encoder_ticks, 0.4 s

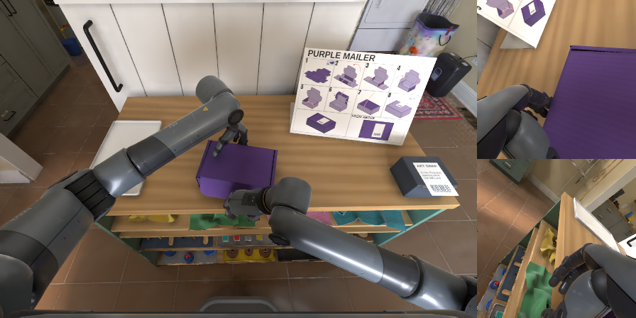R joints 10 43 -55 129 30 -56 -9, 377 -10 859, 13 -1 -99, 27 96 3, 30, tips 17 23 123, 26 70 125, 6 70 124, -15 72 122. L joints 47 25 -48 88 50 -84 7, 578 29 921, -23 27 -93, -62 70 36, 96, tips 17 13 121, 29 -109 122, 6 -107 124, -18 -107 121. Torso joints 718. Base. Head 0 53. Camera 125 0 1465, 61 0 -80, 0 -100 0
2162,2537,1418,3519,2386,1407,1944,30,17,23,123,26,70,125,6,70,124,-15,72,122,2586,2336,1501,3052,2614,1094,2131,96,17,13,121,29,-109,122,6,-107,124,-18,-107,121,718,0,0,2048,2048,2647

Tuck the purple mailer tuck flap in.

2182,2545,1439,3560,2407,1364,1965,31,17,23,123,26,70,125,6,70,124,-15,73,122,2651,2293,1483,2964,2652,1023,2122,96,17,13,121,28,-101,125,6,-107,124,-18,-107,121,718,0,0,2048,2047,2647
